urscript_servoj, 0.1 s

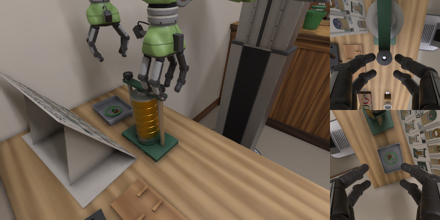R joints 1 12 59 44 116 152 128, 581 -211 261, 0 0 -100, 97 -24 0, 60, tips 18 -38 147, 18 38 147, -18 38 147, -18 -38 147. L joints -15 13 72 17 45 -127 65, 582 65 241, 0 0 -100, -100 -8 0, 36, tips 18 26 146, 18 -26 147, -18 -25 147, -18 25 147. Torso joints 839. Camera 830 355 464, -51 -61 -60, -75 66 -3
servoj([0.0256, 0.2014, 1.0341, 0.7675, 2.0283, 2.6582, 2.2413]) # right
rq_move(134) # right
set_thumb([0.018, -0.038, 0.147]) # right
set_index([0.018, 0.038, 0.147]) # right
set_middle([-0.018, 0.038, 0.147]) # right
set_ring([-0.018, -0.038, 0.147]) # right
servoj([-0.2598, 0.2326, 1.2611, 0.2905, 0.7908, -2.2249, 1.1296]) # left
rq_move(183) # left
set_thumb([0.018, 0.026, 0.146]) # left
set_index([0.018, -0.026, 0.147]) # left
set_middle([-0.018, -0.025, 0.147]) # left
set_ring([-0.018, 0.025, 0.147]) # left
set_torso([0.839])

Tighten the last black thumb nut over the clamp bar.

servoj([0.0256, 0.2013, 1.0254, 0.7745, 2.0335, 2.6517, 2.2466]) # right
rq_move(132) # right
set_thumb([0.019, -0.038, 0.147]) # right
set_index([0.018, 0.039, 0.147]) # right
servoj([-0.2717, 0.1934, 1.2989, 0.2911, 0.7900, -2.2280, 1.6790]) # left
set_thumb([0.018, 0.026, 0.147]) # left
set_index([0.018, -0.027, 0.147]) # left
set_torso([0.842])
